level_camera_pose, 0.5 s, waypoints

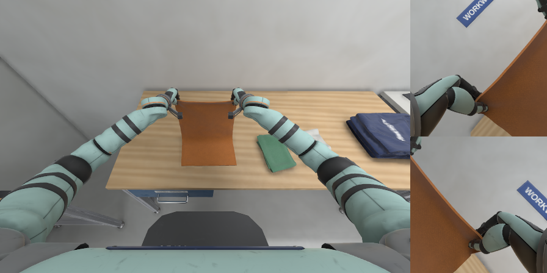R 130 456 543, -8 88 48, -15 -48 86, 0, tips 13 31 105, 18 43 106, 3 38 105. L -129 456 542, 8 87 48, -15 49 -86, 0, tips 12 -31 106, 19 -42 106, 4 -41 106. Base. Head 0 53. Camera 1531, 0 80 60, 100 0 0
R533614386492588548485452586000t500500500i500500500m500500500 L468614386508587548485549414000t500500500i500500500m500500500 B500500500 E500500

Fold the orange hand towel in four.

R533627394491585552485448584000t501517493i499488495m501495497 L468626394509585552486553416000t502482493i497514494m500506497
